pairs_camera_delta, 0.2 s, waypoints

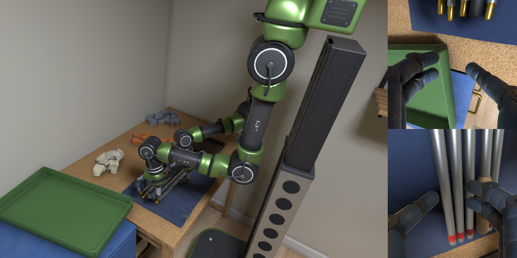R -84 236 1276, -41 68 61, -77 -61 17, 32, tips 0 -25 146, 12 24 146, -12 24 147. L -202 263 1087, -42 66 62, 76 63 -15, 32, tips 0 25 146, 12 -24 146, -12 -24 146. Base. Camera 939, 13 -84 -52

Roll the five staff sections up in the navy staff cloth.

R: position x=-7 y=-32 z=+33 rotation rx=-2.4 ry=+2.3 rz=-4.2 grip=+1 thumb thumb_x=+0 thumb_y=+0 thumb_z=+0 index index_x=+0 index_y=+0 index_z=+0 middle middle_x=+0 middle_y=+0 middle_z=+0 | L: position x=-12 y=-3 z=+41 rotation rx=-2.1 ry=+2.1 rz=-3.9 grip=+1 thumb thumb_x=+0 thumb_y=+0 thumb_z=+0 index index_x=+0 index_y=+0 index_z=+0 middle middle_x=+0 middle_y=+0 middle_z=+0 | base forward=+0 left=+0 turn_left=+0.0
